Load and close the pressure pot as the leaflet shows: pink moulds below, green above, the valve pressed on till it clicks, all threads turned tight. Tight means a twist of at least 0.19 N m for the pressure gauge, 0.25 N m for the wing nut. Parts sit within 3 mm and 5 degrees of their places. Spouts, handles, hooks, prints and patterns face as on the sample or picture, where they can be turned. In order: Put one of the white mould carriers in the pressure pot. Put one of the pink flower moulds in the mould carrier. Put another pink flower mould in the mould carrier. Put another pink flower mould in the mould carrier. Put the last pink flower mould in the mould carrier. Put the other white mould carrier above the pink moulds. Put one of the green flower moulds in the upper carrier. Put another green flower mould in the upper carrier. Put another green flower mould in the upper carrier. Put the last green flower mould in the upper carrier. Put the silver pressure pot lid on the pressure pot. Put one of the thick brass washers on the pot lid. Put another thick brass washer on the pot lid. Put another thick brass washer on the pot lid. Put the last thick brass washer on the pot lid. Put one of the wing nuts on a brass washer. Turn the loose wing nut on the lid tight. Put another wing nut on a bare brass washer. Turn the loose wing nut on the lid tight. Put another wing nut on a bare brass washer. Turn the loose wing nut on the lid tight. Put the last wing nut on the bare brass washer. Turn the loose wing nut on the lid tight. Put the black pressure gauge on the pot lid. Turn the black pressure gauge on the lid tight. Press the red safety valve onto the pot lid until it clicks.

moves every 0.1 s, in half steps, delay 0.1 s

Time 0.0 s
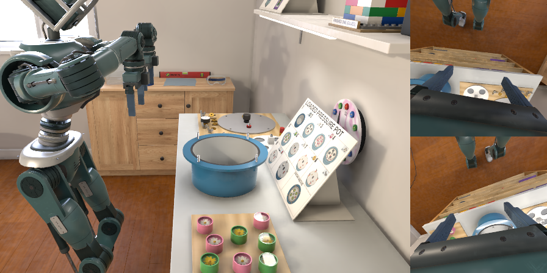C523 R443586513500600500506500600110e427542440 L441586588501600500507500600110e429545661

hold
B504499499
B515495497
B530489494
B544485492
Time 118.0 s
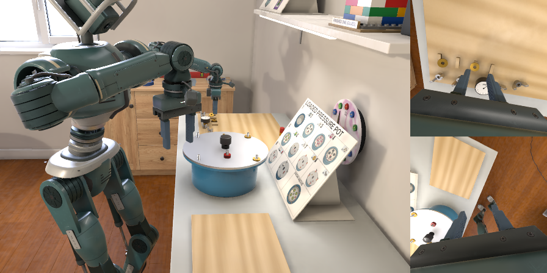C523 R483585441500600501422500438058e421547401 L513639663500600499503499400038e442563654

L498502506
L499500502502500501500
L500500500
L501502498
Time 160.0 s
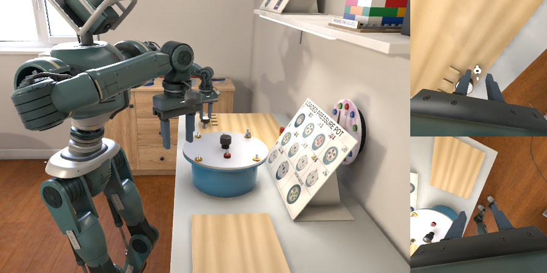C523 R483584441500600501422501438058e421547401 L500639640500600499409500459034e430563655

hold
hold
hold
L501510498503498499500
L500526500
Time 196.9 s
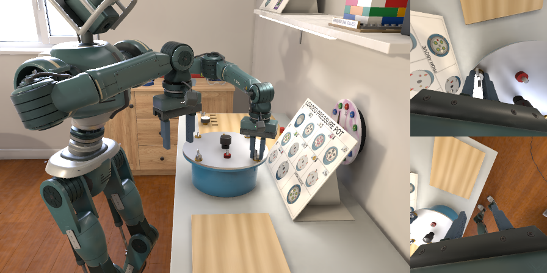C523 R483585441500600501422500438058e421547401 L542620495500600500409500542018e507560562

L497500501500504500500
hold
hold
L499500502500526500500
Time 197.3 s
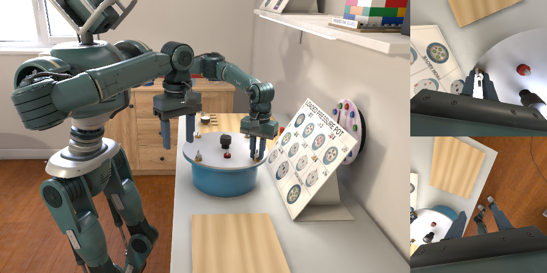C523 R483585441500600501422500438058e421547401 L542620495500600500414500551018e507560562

L499500502500550500500
L497500501502540501500
hold
L497500501
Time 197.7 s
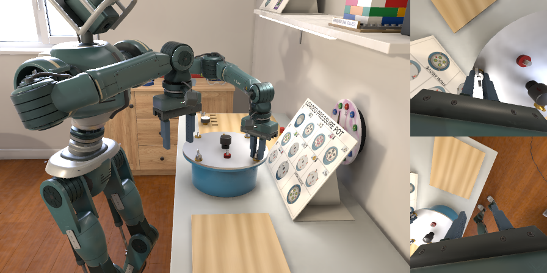C523 R483585441500600501422500438058e421547401 L542620495500600500427500569018e507560562

hold
L497500501500504500500
L497500501500512500500
L497500501499520502500
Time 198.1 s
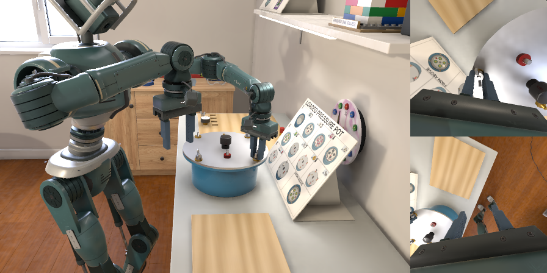C523 R483585441500600501422500438058e421547401 L542620495500600500429500571018e507560562

L497500501499516502500
hold
L497500501502504501500
hold
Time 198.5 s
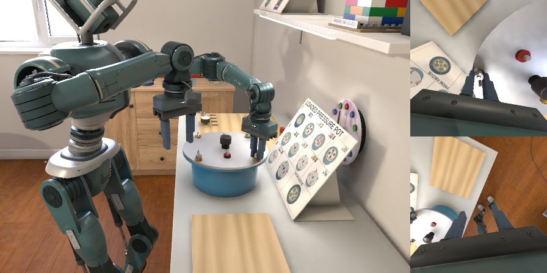C523 R483585441500600501422500438058e421547401 L542620495500600500435500576018e507560562

hold
L497500501500510500500
L497500501500518500500
hold
L497500501502508501500
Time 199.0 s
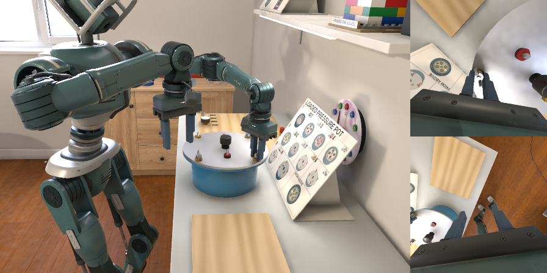C523 R483585441500600501422500438058e421547401 L542620495500600499439501579018e507560562

L497500501502504501500
hold
L497500501502504501500
L497500501502510501500
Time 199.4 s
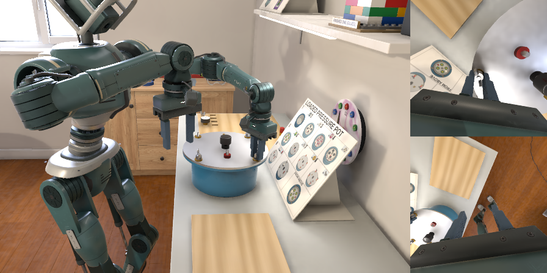C523 R483585441500600501422500438058e421547401 L542620495500600499441501581018e507560562

L497500501502518501500
L497500501502516501500
hold
hold
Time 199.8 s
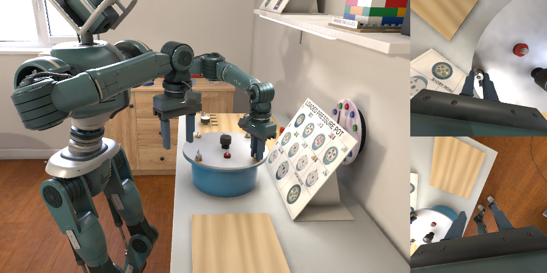C523 R483585441500600501422500438058e421547401 L542620495500600499446500584019e507560562

L497500501502504501516
hold
hold
hold
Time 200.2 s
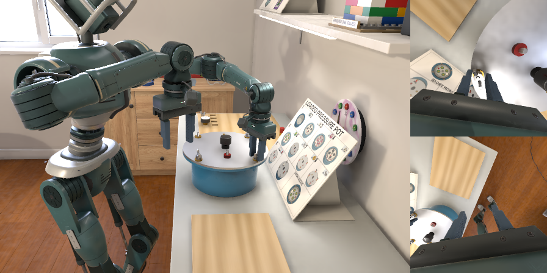C523 R483585441500600501422500438058e421547401 L541620495500600500448500585034e507560562

hold
hold
L500486500
L502472501
L500454507
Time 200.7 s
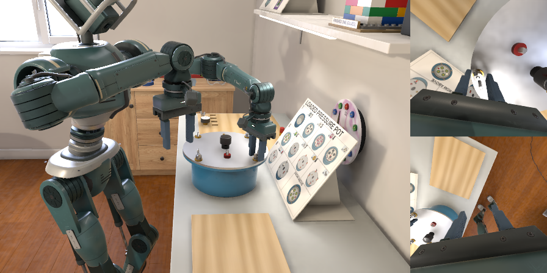C523 R483585441500600501422500438058e421547401 L541620495499600500448499585035e507560561

L496448517500498500497
L490462541500490500500e506472549
L484484568500482500500e508480579
L483496593500476500500e506488601
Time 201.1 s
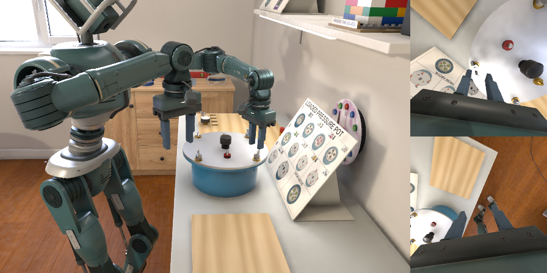C523 R483585441500600501422501438058e421547401 L540610499500600500446500584032e507555567

L479500606499472502500
L476500611499472502500
L476500611502472501500
L476502611502474501500
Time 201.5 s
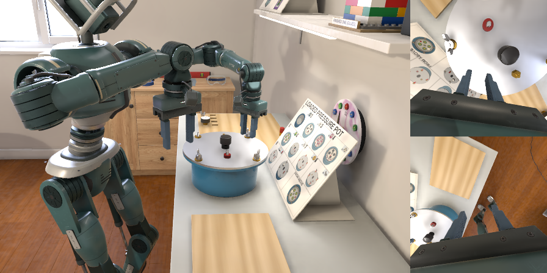C523 R483585441500600501422500438058e421547401 L536610520500600499431501572032e507553590

L476504611502474501500
L476508611500476500500
L477510609500478500500
L477514609501474503500
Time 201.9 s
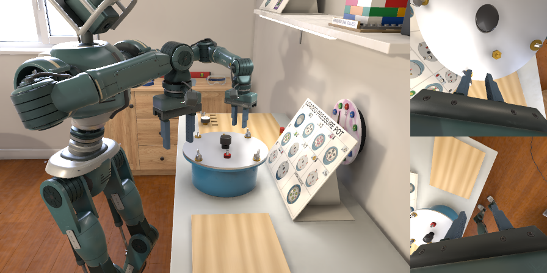C523 R483585441500600501422501438058e421547401 L531611544501600500419501558032e499554612

L477516606501470503500
L477520606502470501500
L478522607500472500500
L477524609500472500500
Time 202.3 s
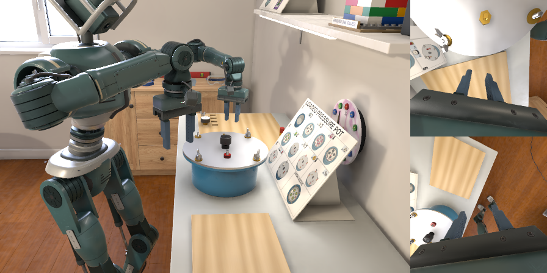C523 R483585441500600501422500438058e421547401 L526614567500600499408500540032e486557631

L477524606500472500500
L477524606502474501500
L477524606502474501500
L478524607502474501500
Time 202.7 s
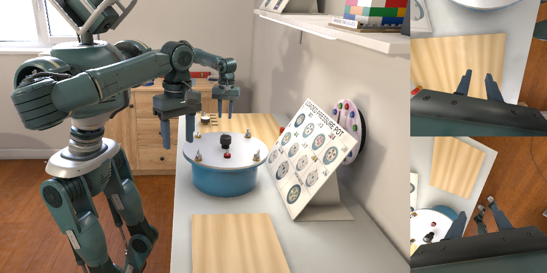C523 R483585441500600501422501438058e421547401 L520619589500600499402500521032e469561644

L478524607500474500500e417512532
L478524607500474500500e422514526
L478524607500474500500e428512520
L478524607502474501500e433508516
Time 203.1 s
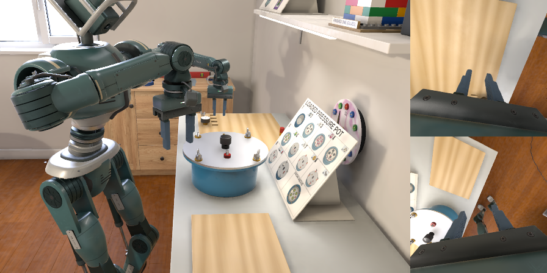C523 R483585441500600501422500438058e421548401 L515624612500600499400500502032e452563652

L477526606502474501500e440506511
L477526606501474498500e445506507
L477524606501472498500e453502506
L478524607502472501500e460506503
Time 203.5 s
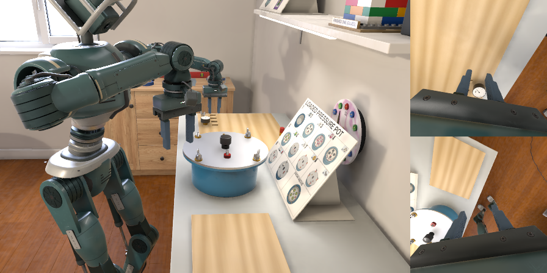C523 R483585441500600501422500438058e421547401 L510630635500600499402500482032e438565654

L478524607502474501500
L478524607500474500500
L476524608500474500500
L477524606503474499500
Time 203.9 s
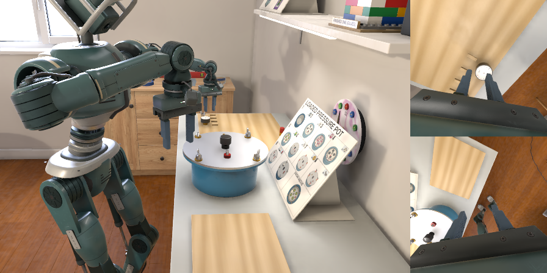C523 R483584441500600501422500438058e421547401 L505635657500600499407500463032e432565655

L478524605503474499500e503508499
L480522597502476501500e508512498
L484518585500480500500
L486514562502484501500
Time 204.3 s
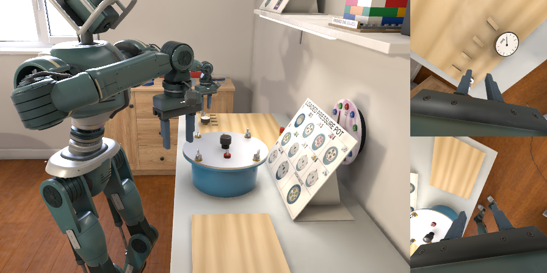C523 R483585441500600501422500438058e421547401 L500640679500600499416500446032e432566654

L492508542503490499500
L496504521
L498502506500498500500
hold
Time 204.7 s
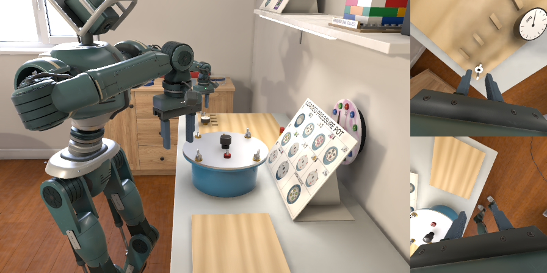C523 R483584441500600501422500438058e421547401 L498642689500600500420500440032e435567654

hold
L501508498
L500520500501502498500
L500534500
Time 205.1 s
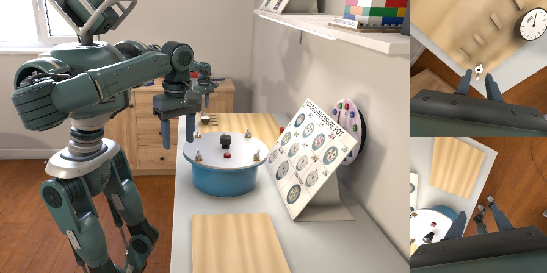C523 R483585441500600501422500438058e421547401 L498643689500600500420500439032e435567654

L500540500
L500536500
L499526502
hold
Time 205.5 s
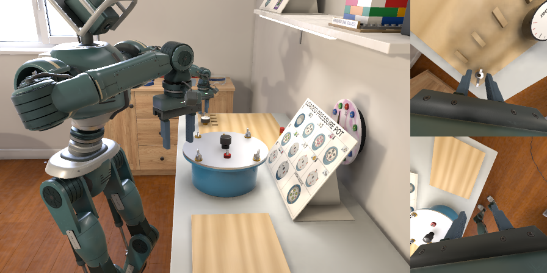C523 R483585441500600501422500438058e421547401 L498650689501600500420500440032e437568654

hold
L500500500
L498500499502500501469
hold
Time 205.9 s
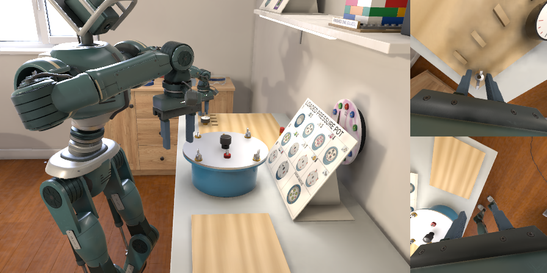C523 R483585441500600501422500438058e421547401 L498652689501600500420501440032e438568654

L500500500500500500500
hold
hold
hold
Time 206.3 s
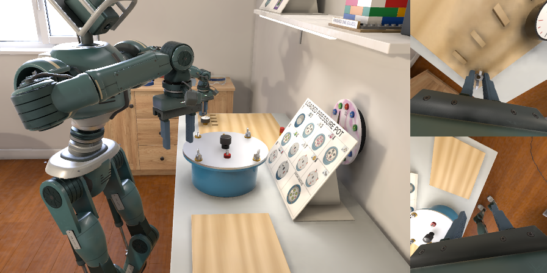C523 R483585441500600501422500438058e421547401 L498652689500600500420500440019e438568654

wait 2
L501488498
L502474494e483502501
L500454478
L500440460
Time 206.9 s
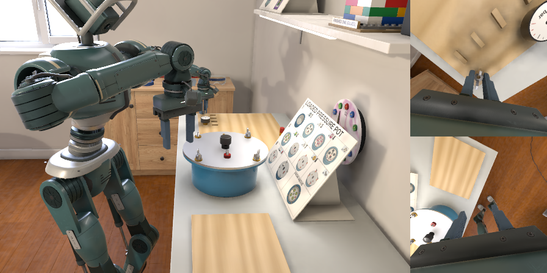C523 R483584441500600501422500438058e421547401 L498648688501600500420501440019e436568654

L497444434500506500500
L496456410500510500500e457494501
L495466397497512501500
L496470392497510501500
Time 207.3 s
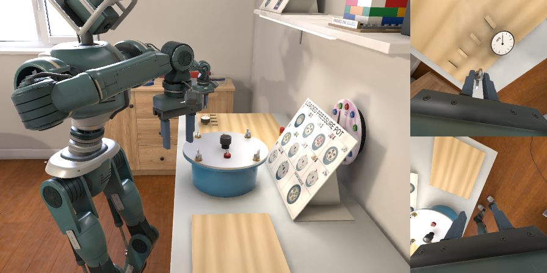C523 R483584441500600501422500438058e421547401 L498637673501600501417501444019e427566654

L494474391499510502500
L494474391499510502500e484498499
L496474392497508501500e496504500
L496474392497508501500e502500501
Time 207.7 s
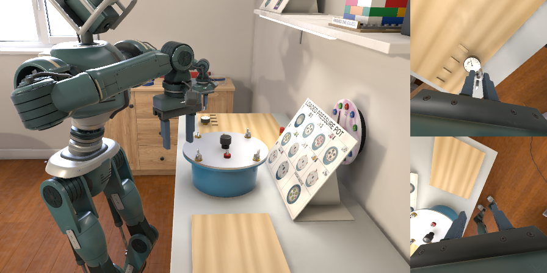C523 R483584441500600501422500438058e421547401 L497631650501600501413501450019e423564654

L496472392497510501500e513498501
L496472392500510500500e522496502
L496472392500510500500e535498501
L494472391499510502500e541500503
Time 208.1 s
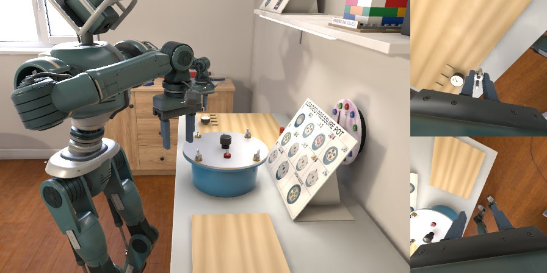C523 R483585441500600501422500438058e421547401 L496625628501600501410501456019e425564654

L496470392497508501500e556500498
L495472394497508501500e564498496
L495474394499510502500e575496494
L495472394499510502500e591492485
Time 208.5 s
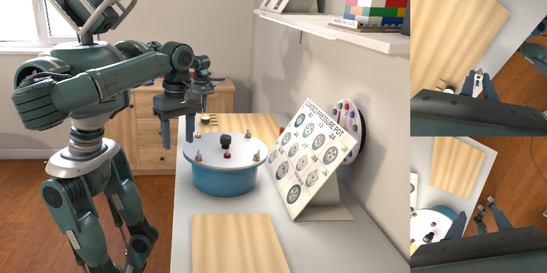C523 R483585441500600501422500438058e421547401 L495619605501600500407501462019e436563654

L496472392500510500500e598492477
L496472392500508500500
L495472394500508500500
L495472394497510501500
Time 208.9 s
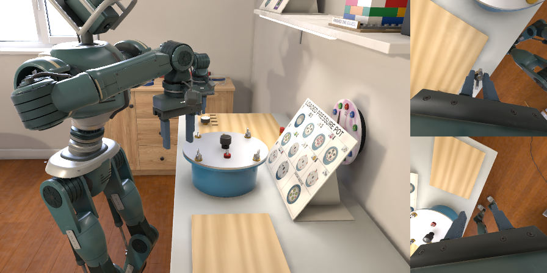C523 R483585441500600501422500438058e421547401 L494613582500600501405501469019e457562650

L495472394497510501500
L495472394500508500500
L496472395500508500500e598472411
L495474397500510500500e586470408
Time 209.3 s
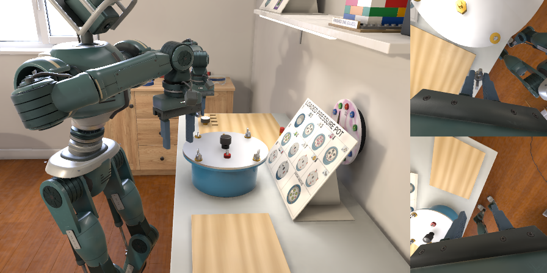C523 R483585441500600501422500438058e421547401 L493607560500600501403501475019e481558636

L495478411498508499500e565478414
L496486428498506499500e546484432
L499500457497504501500
L500512478
